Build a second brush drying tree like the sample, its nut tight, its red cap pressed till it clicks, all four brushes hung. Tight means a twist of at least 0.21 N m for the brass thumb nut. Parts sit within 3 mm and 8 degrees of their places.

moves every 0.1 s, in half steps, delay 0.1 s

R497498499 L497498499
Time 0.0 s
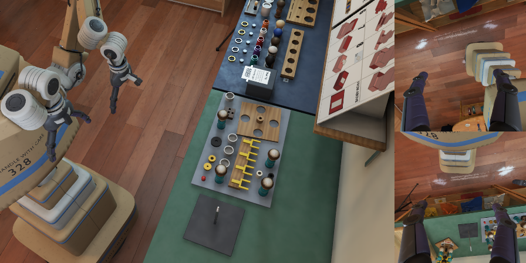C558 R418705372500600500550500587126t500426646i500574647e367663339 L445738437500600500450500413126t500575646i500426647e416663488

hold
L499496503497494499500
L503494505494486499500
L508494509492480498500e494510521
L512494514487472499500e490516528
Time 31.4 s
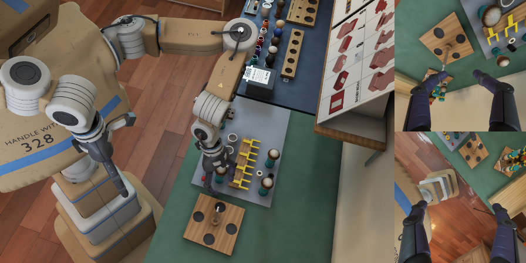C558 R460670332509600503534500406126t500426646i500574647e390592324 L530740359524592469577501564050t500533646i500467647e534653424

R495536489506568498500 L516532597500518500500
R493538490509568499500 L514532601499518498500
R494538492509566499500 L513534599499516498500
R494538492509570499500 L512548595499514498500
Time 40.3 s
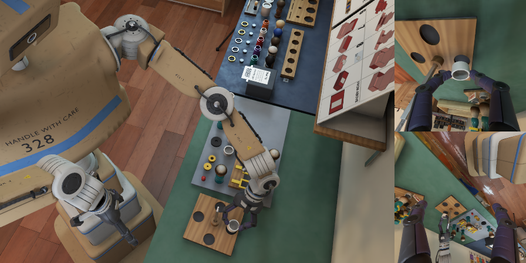C558 R459721321519598510455500589126t500426646i500574647e405628285 L540774333470590468592518464032t500525646i500477647e520681388

hold
L493494504
hold
hold
hold
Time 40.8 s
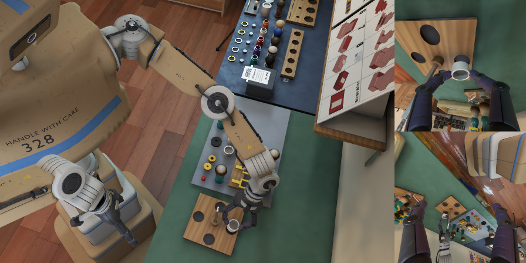C558 R459721321519598510455500589126t500426646i500574647e405628285 L540774333470590468592518464032t500525646i500477647e520680388

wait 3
L494508502
L493520500
L492518498501500497500
L493512500499500496500
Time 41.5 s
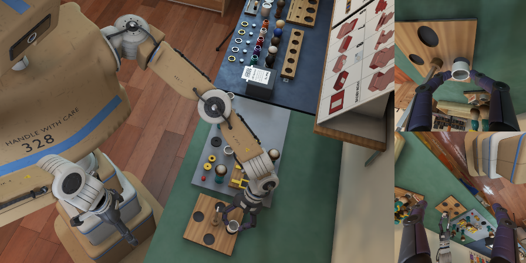C558 R459721321519598510455500589126t500426646i500574647e405628285 L540777333470590468592517464032t500525646i500477647e517684386

L495506503499498496500
L496500505498498494500
L494500506496500491500
L493498504494500487500
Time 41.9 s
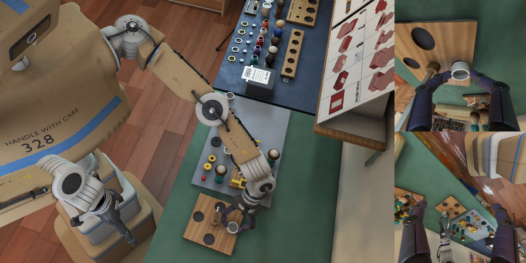C558 R459721321519598510455500589126t500426646i500574647e405628285 L540779333474591467592514464032t500525646i500477647e519683389

L491498504495500484500
L491498504495500484500
L492500503495500489500
L494504502496500493500
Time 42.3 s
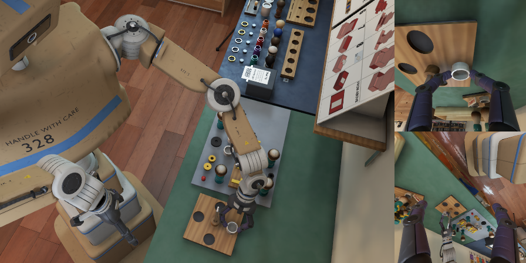C558 R459721321519598510455500589126t500426646i500574647e405628285 L539780333484592463593501464032t500525646i500477647e524682398

L494502502498500497500
hold
hold
hold
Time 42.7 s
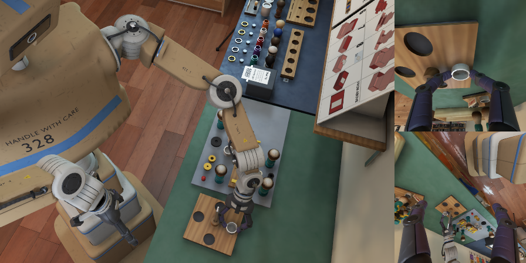C558 R459721321519598510455500589126t500426646i500574647e405628285 L539781333486591462593500464032t500525646i500477647e525682399

hold
L497496499
L497498499
hold
hold
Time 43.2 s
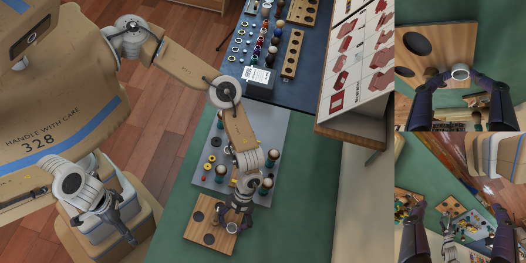C558 R459721321519598510455500589126t500426646i500574647e405628285 L539781333485591462593500464032t500525646i500477647e524682398

L497496502t500495499i500507498
Lt500499500i500501500
L496494501t500502500i500498500
L496492501t500504500i500496500
L496482501t500508500i500491500
L497468502t500507500
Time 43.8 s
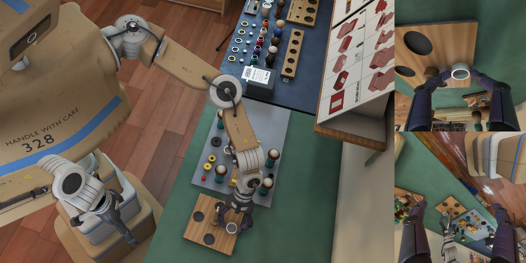C558 R459721321519598510455500589126t500426646i500574647e405628285 L539780333486591462593500464041t500530646i500472647e525681399

L497446502t500504500
L497422499i500498500
L496406501
L497396502
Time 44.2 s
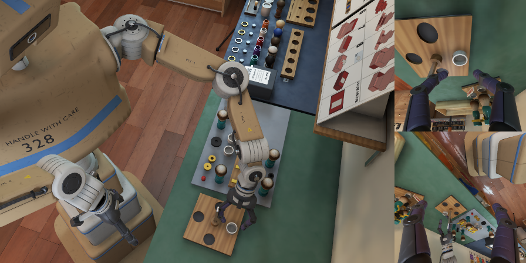C558 R459721321519598510455500589126t500426646i500574647e405628285 L539762333486591462593499464050t500534646i500467647e530672405

L496390505503498501500
L496396512504492502500
L496410534511472505500
L494432557516454506500
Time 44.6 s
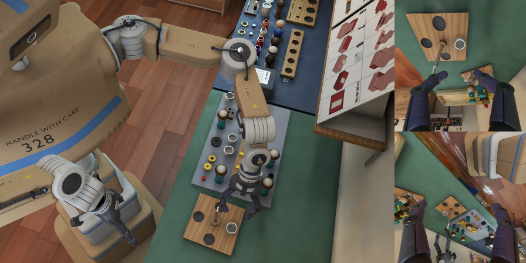C558 R459721321519598510455500589126t500426646i500574647e405628285 L539743337489593464597501474050t500534646i500467647e533660413

L496462570518442505500
L497490579519436504500
L497510579518434505500
L497520579516432502500
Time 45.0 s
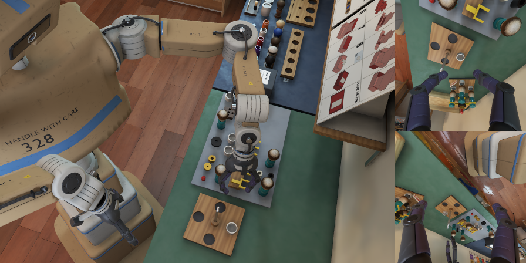C558 R459721321519598510455500589126t500426646i500574647e405628285 L539740353501596473598505521050t500534646i500467647e534658424

L497524579513432498500
L495522580511432498500
L495522580508432497500
L497524579506430494500
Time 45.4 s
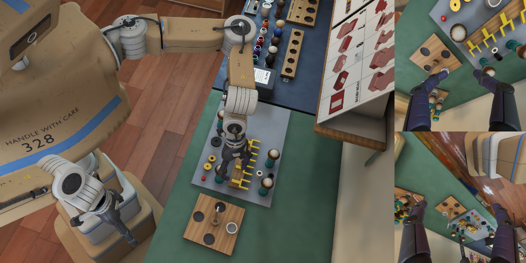C558 R459721321519598510455500589126t500426646i500574647e405628285 L539746371514598485574500567050t500534646i500467647e533660432

L497524579503432491500
L497522579502432489500e497496514
L497522579501432487500e499492510
L497522579498432487500e497500509
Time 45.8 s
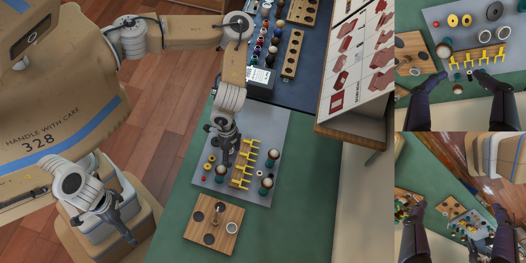C558 R459721321519598510455500589126t500426646i500574647e405628285 L540751389527596497530495595050t500534646i500467647e533661437

L496528577496434483500e498512508
L498536576495436482500e498520504
L498552562495448484500
L497568545494462487500
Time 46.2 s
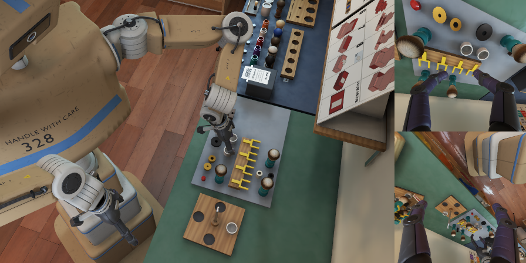C558 R459721321519598510455500589126t500426646i500574647e405628285 L540760405537592508484498599050t500534646i500467647e532665439

L497558524497480492500
L497538509
L497518502
L496502501
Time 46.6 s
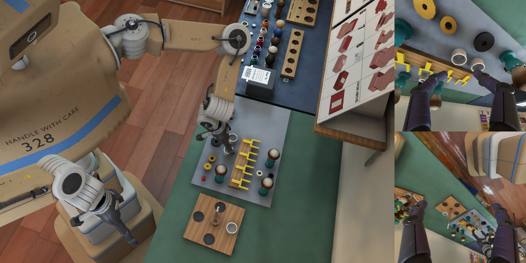C558 R459721321519598510455500589126t500426646i500574647e405628285 L540770408539591511475499597050t500534646i500467647e531671437

hold
hold
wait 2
L499496498500498500500
L498496497
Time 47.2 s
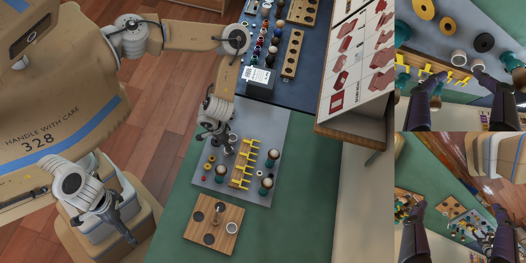C558 R459721321519598510455500589126t500426646i500574647e405628285 L540770408539591510475500597050t500534646i500467647e531671438

hold
hold
hold
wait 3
L497514499
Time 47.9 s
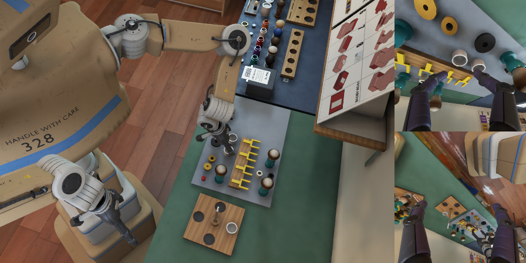C558 R459721321519598510455500589126t500426646i500574647e405628285 L540770408539591511475500597050t500534646i500467647e531671437

L496530498499500498500
L496532498
L494528499
L496522501
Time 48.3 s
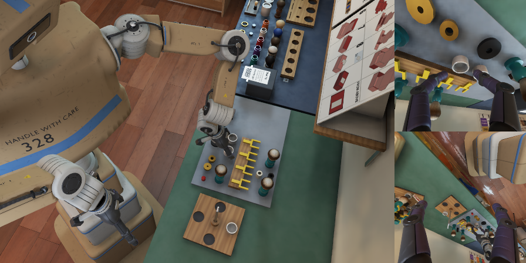C558 R459721321519598510455500589126t500426646i500574647e405628285 L540778408540591511474500597050t500534646i500467647e531675435

L497516499
L497508499
hold
hold
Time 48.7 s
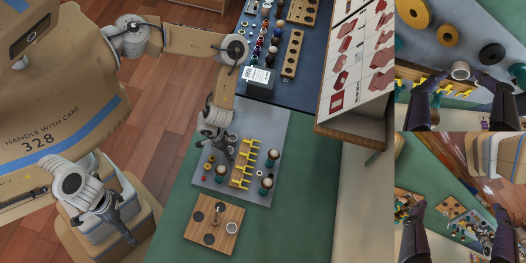C558 R459721321519598510455500589126t500426646i500574647e405628285 L540781408540591510475500597050t500534646i500467647e530676435

Lt500495500i500505500
hold
Lt500495500i500505500
Lt500495500i500505500
Lt500495500i500505500
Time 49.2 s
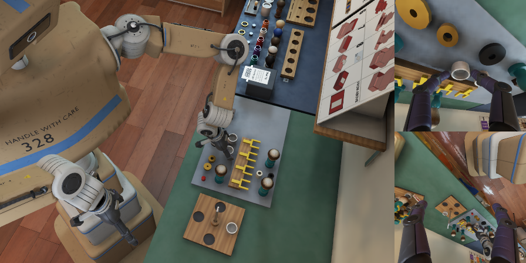C558 R459721321519598510455500589126t500426646i500574647e405628285 L540781408540591510475500597039t500528646i500473647e530676435

Lt500495500i500505500
Lt500499500i500502500
Lt500496499i500507498
Lt500493497i500512496
Lt500491497i500514496
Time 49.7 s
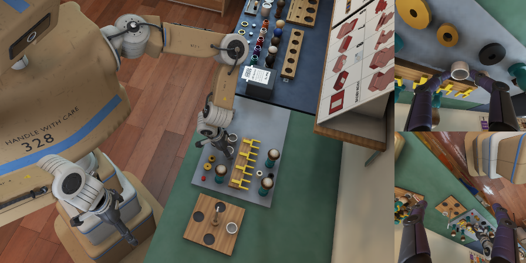C558 R459721321519598510455500589126t500426646i500574647e405628285 L540780408540591510475500597034t500526646i500475647e530676435

hold
Lt500491497
hold
Li500513496
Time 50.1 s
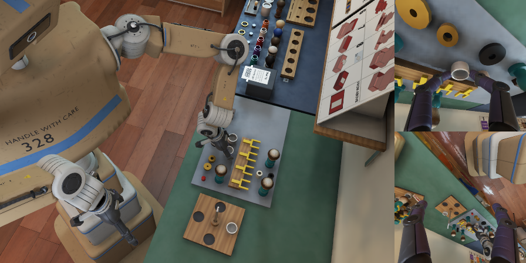C558 R459721321519598510455500589126t500426646i500574647e405628285 L540781408540591510475500597033t500525646i500476646e530676435

hold
L496494501
L496476501
L498452501
L498428501
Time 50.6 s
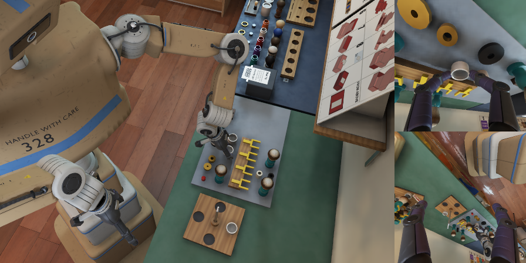C558 R459721321519598510455500589126t500426646i500574647e405628285 L540777408540591510475500597033t500525645i500476646e531674437

L496410498500500500500
L494400487501502502500e511446495
L492402477503504501500e514436467
L487414451506510498500e514434423
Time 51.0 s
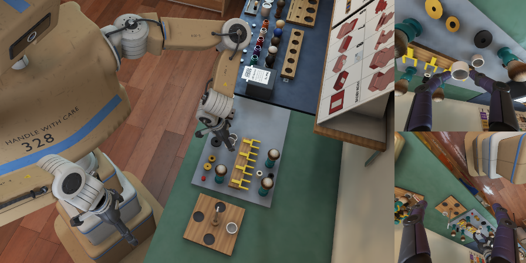C558 R459721321519598510455500589126t500426646i500574647e405628285 L539758406539592508476501597032t500525645i500476646e533662437

L480434427506514498500e510436392
L475454411507516500500e497434375
L472468403507518500500e481440366
L472476403509520499500e472454382
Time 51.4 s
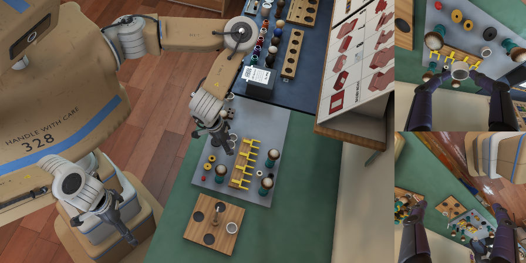C558 R459721321519598510455500589126t500426646i500574647e405628285 L535746389541591508487497599032t500525645i500476646e532649411

L471476402507520500500e462460396
L471476399506520501500e457464406
L471476402504520499500e457478421
L471476399504520499500e457490428
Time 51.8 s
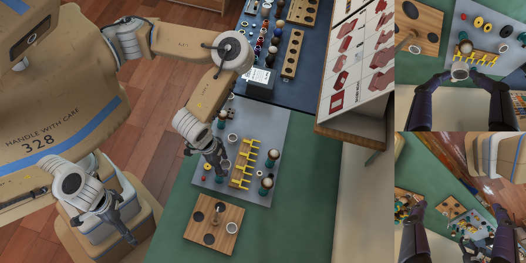C558 R459720321519598510455500589126t500426646i500574647e405628285 L529741364542591506505491600032t500525645i500476646e523641389

L472478403507520500500e454494434
L471478402507522500500e451496437
L471480402504520499500e447500439
L471490402503520498500e442510438
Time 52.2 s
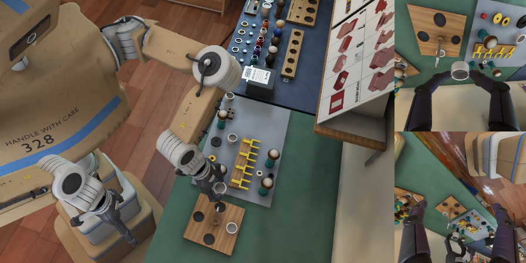C558 R459721321519598510455500589126t500426646i500574647e405628285 L524737345543590505518486597032t500525645i500476646e512640375

L473510405503520498500e438524438
L478542423503516498500e445550445
L484570446502512499500e457578457
L492592469500508500500
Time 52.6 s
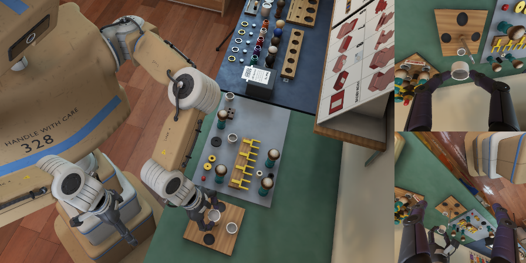C558 R459721321520598510455500589126t500426646i500574647e405628285 L519743326544590503530483594032t500525645i500476646e500650363

L497600492e485596488
L499598503e489602498
L501590504e483590504
L501570504e483572507
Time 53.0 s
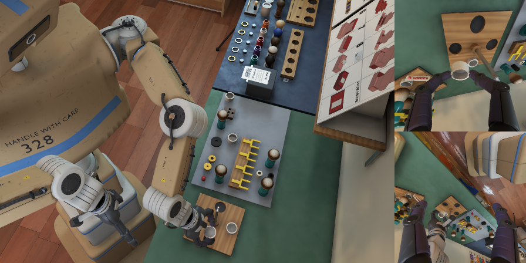C558 R459721321520598510455500589126t500426646i500574647e405628285 L519764323543590502532482593032t500525645i500476646e497670362

L499546506e487554506
L500522507
hold
L501498504499500498500
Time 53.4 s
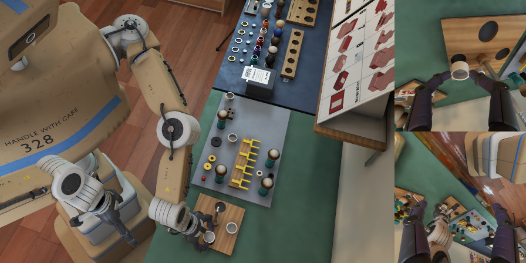C558 R459721321520598510455500589126t500426646i500574647e405628285 L519773323543590502532483593032t500525645i500476646e495676363

hold
hold
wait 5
L499498506
hold
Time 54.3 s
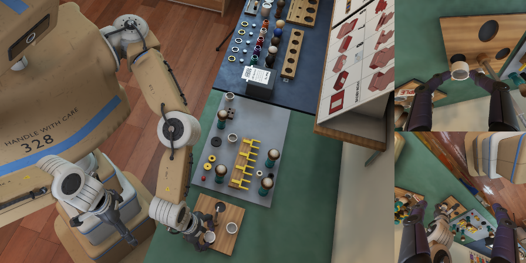C558 R459721321520598510455500589126t500426646i500574647e405628285 L519773323544590501532483593032t500525645i500476646e495677363

hold
hold
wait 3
L499508503501500502500
L499520503
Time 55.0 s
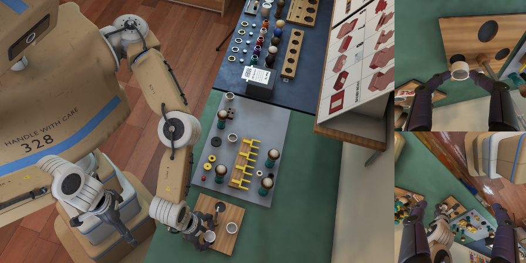C558 R459721321520598510455500589126t500426646i500574647e405628285 L519775323544590502532483593032t500525645i500476646e495677363

L498520504499500503500
L497514502e496522508
L498504501496500501500e504514507
L498500504494500502500
